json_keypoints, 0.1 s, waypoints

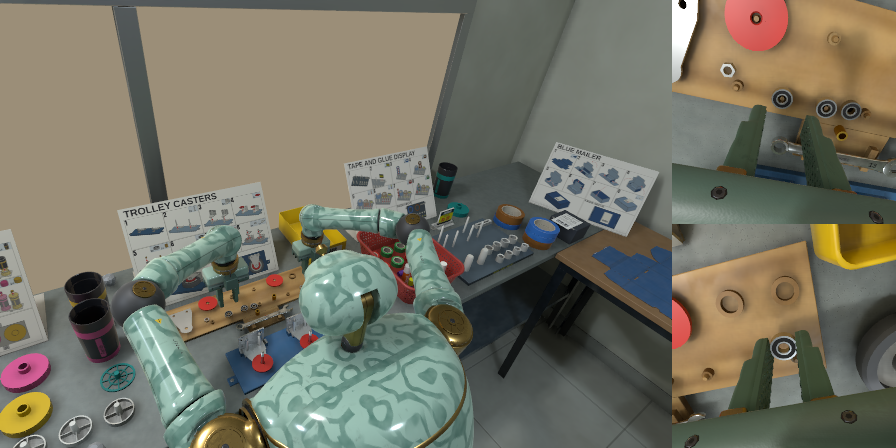R 617 -220 52, 1 0 -100, -2 -100 0, 20. L 590 60 79, -2 0 -100, -1 -100 0, 31. Base. Camera -184 315 926, 64 -50 -58, -55 -83 10
{"right": {"points": [615.7, -220.2, 171.7, 616.9, -200.3, 51.7, 616.3, -240.7, 51.8]}, "left": {"points": [592.3, 60.2, 198.8, 590.1, 34.7, 78.8, 590.6, 85.6, 78.8]}, "base": [0.0, 0.0, 0.000]}

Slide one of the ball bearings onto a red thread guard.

{"right": {"points": [592.6, -207.5, 228.3, 593.3, -197.8, 108.3, 592.9, -217.8, 108.3]}, "left": {"points": [591.4, 60.5, 198.4, 589.5, 34.9, 78.5, 590.6, 85.8, 78.3]}, "base": [0.0, 0.1, 0.001]}
